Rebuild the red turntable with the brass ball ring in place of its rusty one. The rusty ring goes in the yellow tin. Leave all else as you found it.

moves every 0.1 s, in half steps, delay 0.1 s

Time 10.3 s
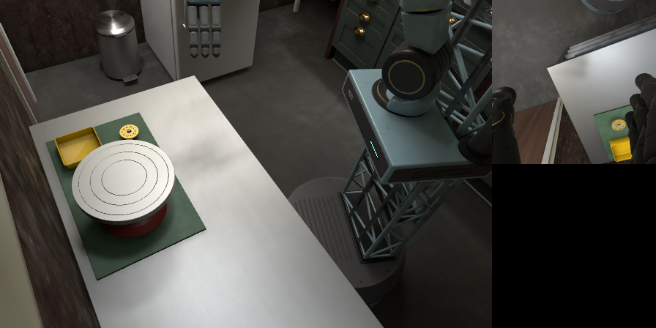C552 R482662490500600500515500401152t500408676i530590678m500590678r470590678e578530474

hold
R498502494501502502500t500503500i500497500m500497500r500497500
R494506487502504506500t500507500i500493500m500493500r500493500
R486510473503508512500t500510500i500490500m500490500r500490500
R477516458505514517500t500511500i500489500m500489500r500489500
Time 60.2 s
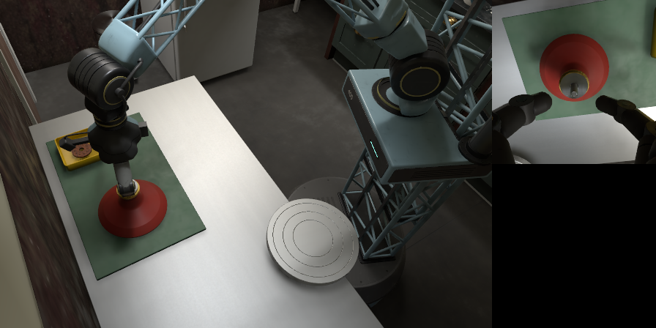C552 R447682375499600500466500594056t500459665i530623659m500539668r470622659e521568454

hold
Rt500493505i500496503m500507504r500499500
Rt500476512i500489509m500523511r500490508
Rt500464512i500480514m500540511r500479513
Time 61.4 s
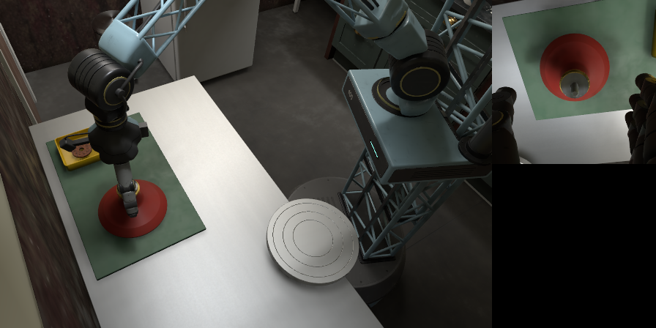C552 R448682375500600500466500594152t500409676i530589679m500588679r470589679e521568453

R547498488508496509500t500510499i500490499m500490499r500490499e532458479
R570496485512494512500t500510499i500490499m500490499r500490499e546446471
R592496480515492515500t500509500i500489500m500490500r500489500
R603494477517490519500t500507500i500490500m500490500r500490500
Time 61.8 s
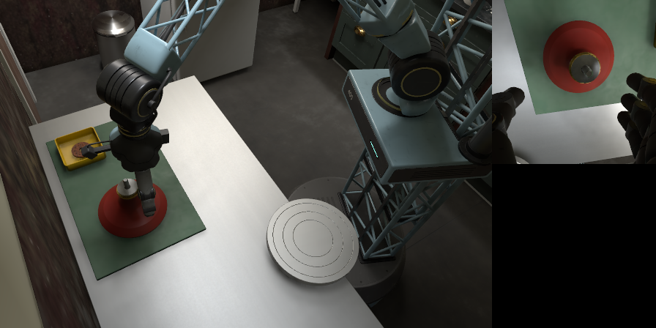C552 R459682373492599506463491592132t500421676i530577678m500576678r470577678e527561450

R610496476517490519500t500506500i500489500m500489500r500489500
R610496478517490519500t500506500i500489500m500489500r500489500
R608498477519490518500t500507500i500488500m500489500r500488500
R610496476519492518500t500508500i500488500m500489500r500488500
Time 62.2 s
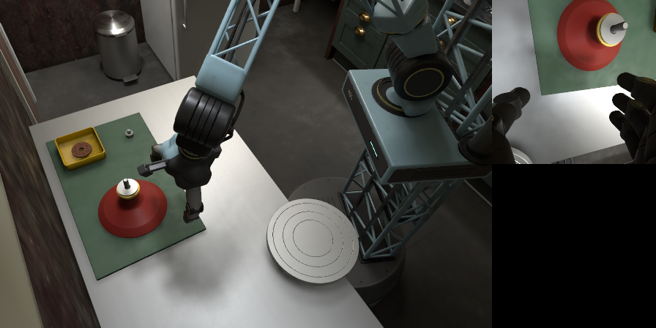C552 R481681369477596517458474587112t500428676i530564678m500563678r470564678e541547439

R608498477519492518500t500509500i500488500m500488500r500488500
R609498479519490518500t500509500i500488500m500488500r500488500
R610498478518490516500t500510500i500488500m500488500r500488500
R610498478518492516500t500510500i500488500m500488500r500488500
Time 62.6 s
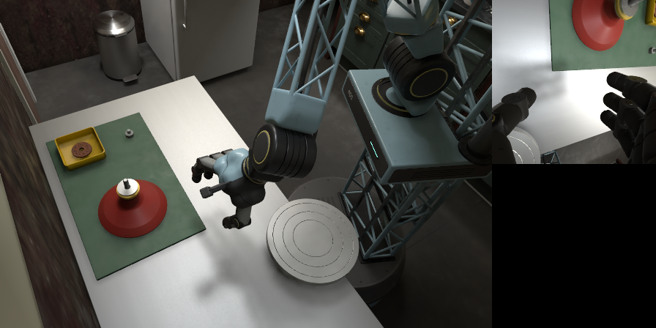C552 R504680364462588528457457579090t500436676i530550678m500550678r470550678e554539426

R609498479519492518500t500511500i500495500m500495500r500495500
R608500477519490518500t500510500i500495500m500495500r500495500
R609502479519490518500t500510500i500496500m500496500r500496500
R608502482519492518500t500511500
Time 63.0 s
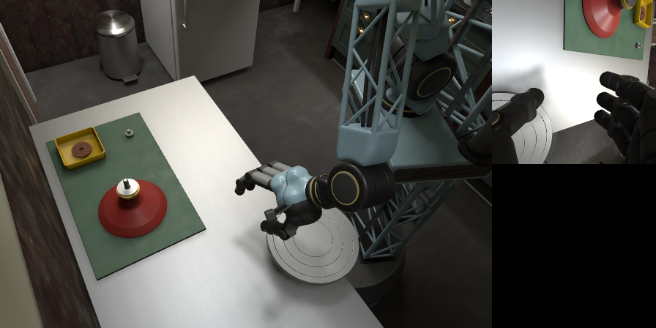C552 R527680360448578535459441570070t500448676i530542678m500541678r470542678e563538413

R602504480517492519500t500501500i500499500m500499500r500499500e505526421
R597506482517492519500t500503500i500497500m500497500r500497500
R593512483518492516500t500502500i500499500m500499500r500499500
R593514483521492517500t500505500
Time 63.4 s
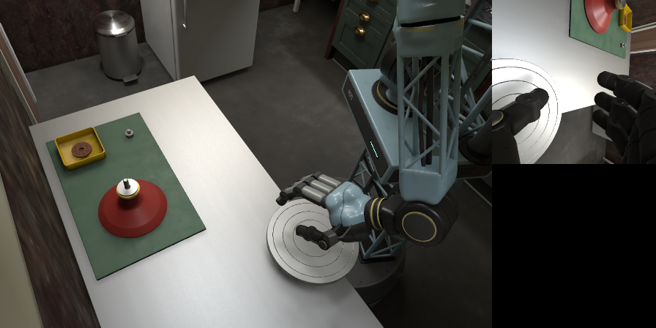C552 R547680356435565540464428559062t500453676i530538678m500538678r470538678e566542397

R591516482519492518500t500505500m500501500
R589516483519490518500t500502500m500500499
R588516486520490520500t500503500m500501500
R590518487520492520500
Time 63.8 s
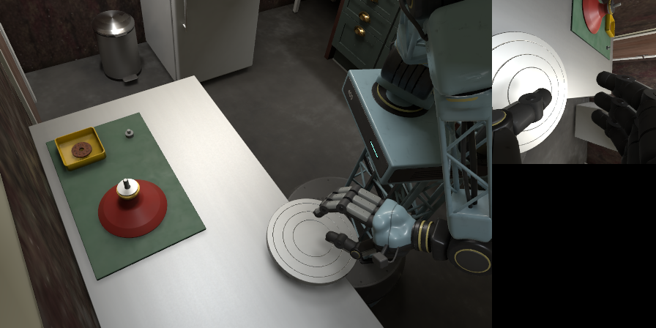C552 R566682353424549543471416546057t500457676i530538678m500538678r470538678e572552375

R593518483520492520500
R594520485520490522500
R594522485520488522500e573584403
R586530487521488524500e576594408
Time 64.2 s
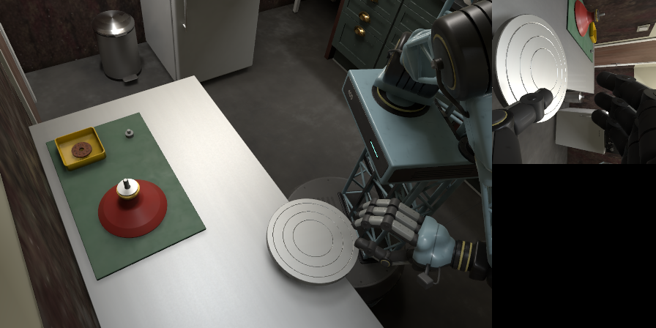C552 R586686349414530542482407531057t500459676i530538678m500539678r470538678e585567353

R576540489522488525500
R562548493522490525500
R548550494520490522500e585594439
R535554496520490520500e605576455
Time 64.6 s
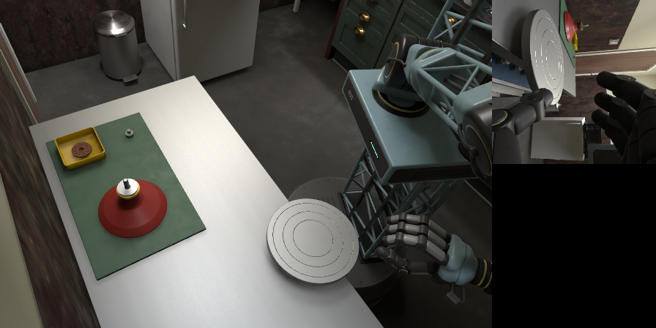C552 R601694346408508538498401515057t500459676i530538678m500539678r470538678e602588335

R531558497520488522500e624572464
R528564499520488522500e627580471
R517560499519488518500e607576480
R509552500515490513500e580566487
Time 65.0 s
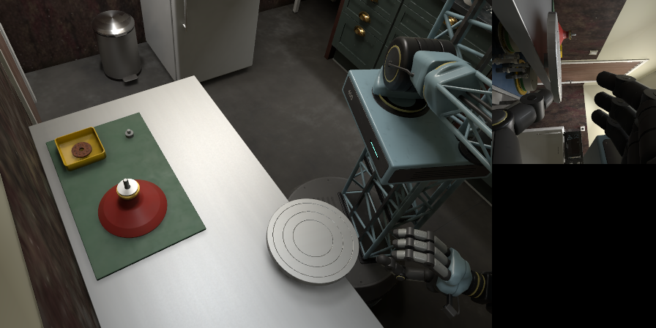C552 R607706346405487530514401500057t500459676i530538678m500539678r470538678e626605326

R504536500508494509500e554544494
R503524501504496505500e537522499
Re520508502
hold
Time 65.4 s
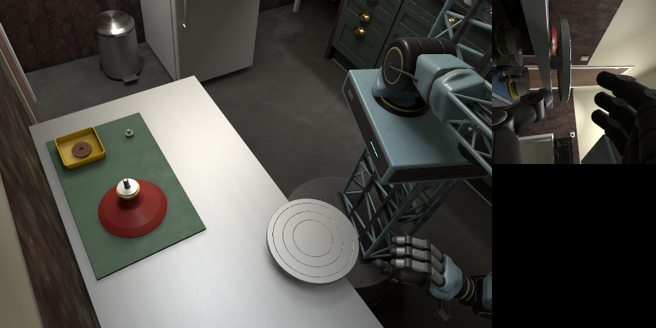C552 R608713345405479525520402495057t500459676i530538678m500539678r470538678e639616325

R498500501
hold
hold
hold
R476498515t500504500i500496500m500496500r500496500e523486507
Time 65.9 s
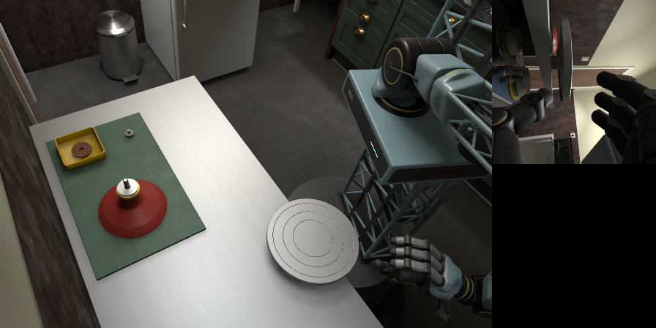C552 R608713345405479525520402495057t500459676i530538678m500539678r470538678e640616325

R453496531t500506500i500495500m500493500r500495500e543476514
R442492538501500502500i500495500m500495500r500495500e543480514
R441494539t500506500i500495500m500495500r500495500e511488506
R435498537t500506500i500495500m500495500r500495500e484496498
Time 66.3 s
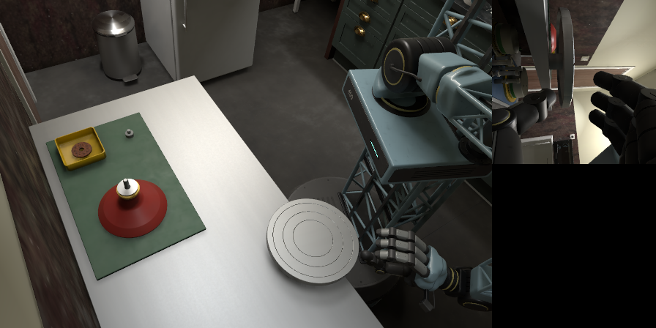C552 R598712351406478525521402495047t500463676i530533678m500533678r470533678e646613327

R432498538500500500500t500504499i500498500m500498500r500499500e469500494
R431500537501500502500t500507498i500497499m500496499r500497499
R433500536t500501500i500499500m500499500r500499500
R435500535501500502500t500503500i500498500m500498500r500498500
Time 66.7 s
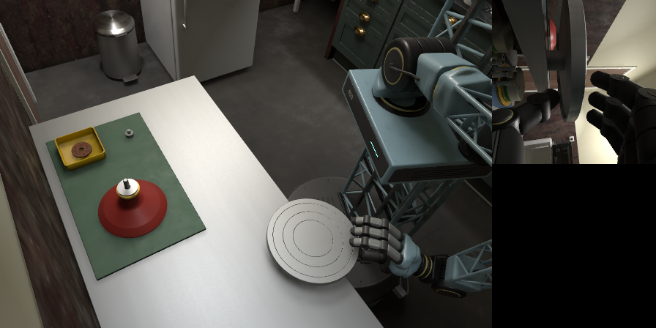C552 R584712359406477525522403494037t500469675i530530678m500530678r470530678e641613326

R438500533t500499500i500499500
R449498524
R463496516t500499500
R472496512
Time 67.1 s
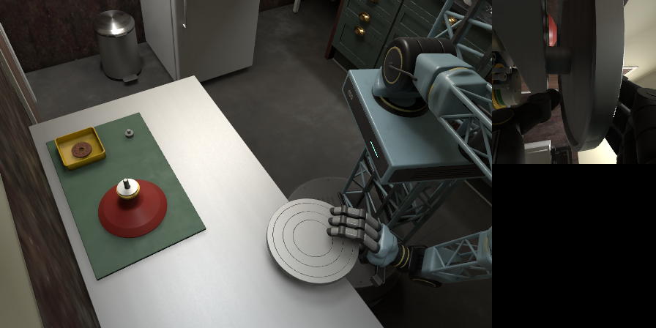C552 R572711365406476524523403494035t500469676i530528678m500528678r470529678e634614324

R476496510
R485496506
R494498502
hold
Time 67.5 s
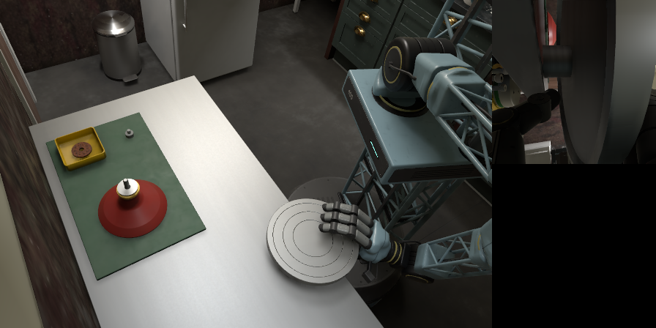C552 R568710367406477525523403494035t500470676i530528678m500528678r470529678e631614324

hold
Rt500501500i500499500m500499500r500499500
Rt500504500i500496500m500495500r500495500
hold
Rt500504500i500496500m500495500r500495500
Rt500504500i500496500m500495500r500495500
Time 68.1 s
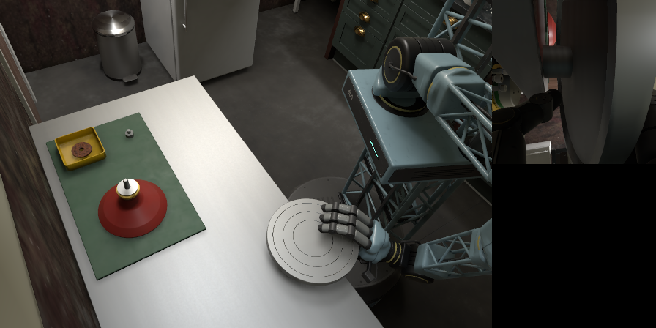C552 R568711367406477525523403494028t500472676i530525678m500524678r470525678e631614324

Rt500504500i500496500m500495500r500495500
Rt500504500i500496500m500495500r500495500
Rt500504500i500496500m500495500r500495500
Rt500504500i500496500m500495500r500495500
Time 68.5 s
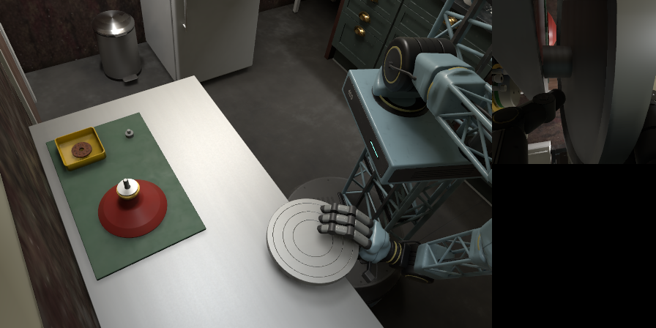C552 R568711367406477525523403494019t500477675i530521678m500519678r470519678e631614324

Rt500504500i500496500m500495500r500495500
Rt500504500i500496500m500495500r500495500
Rt500504500i500496500m500495500r500495500
Rt500504500i500496500m500495500r500495500
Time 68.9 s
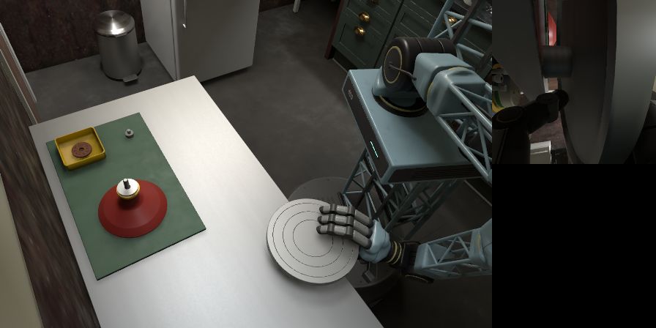C552 R568711367406477525523403494009t500481675i530517678m500513678r470514678e631614324

Rt500504500i500496500m500495500r500495500
Rt500499500i500496500m500499500r500499500
Ri500496500
Ri500495500m500500499r500500499
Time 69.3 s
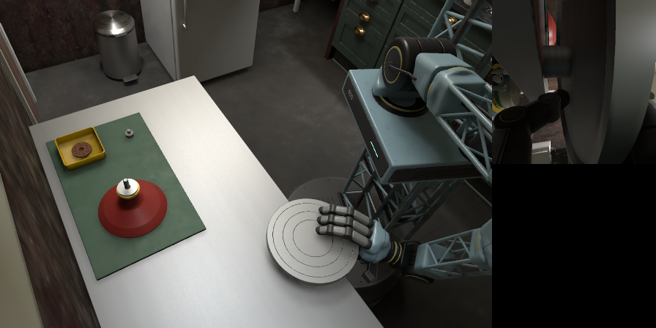C552 R568711367406476525523403494006t500482676i530512678m500511679r470511679e631614324

Ri500495500
Rt500508497i500497498m500494498r500494498
Rt500517493i500493496m500490496r500490496
R500500500498500501500t500523489i500489494m500486494r500486494
R500498500491498504500r500487495
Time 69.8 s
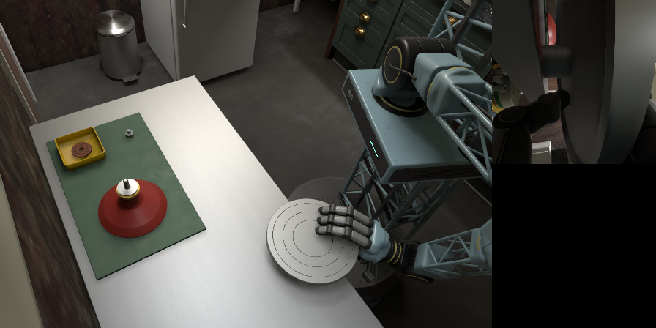C552 R568710367406476525523403494003t500484675i530510678m500510678r470510678e631614324

R500494500485496506500t500521490
R501490502481496506500
R501484502481496506500i500493497m500488495r500486494
R501470502483496507500i500496498r500484492
